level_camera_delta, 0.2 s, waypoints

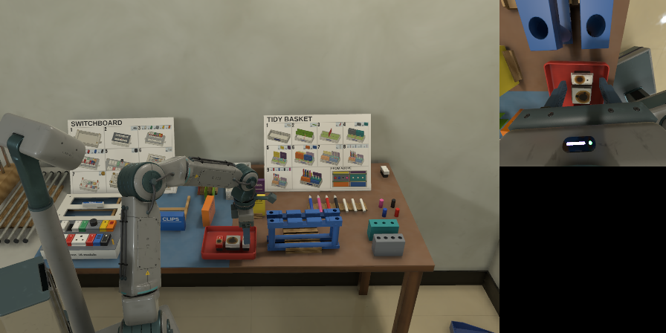R -36 997 1153, 0 100 0, 8 0 -100, 63. Base. Camera 1064, -1 54 84, 100 2 0

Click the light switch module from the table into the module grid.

R499471502500448500500 B500500500
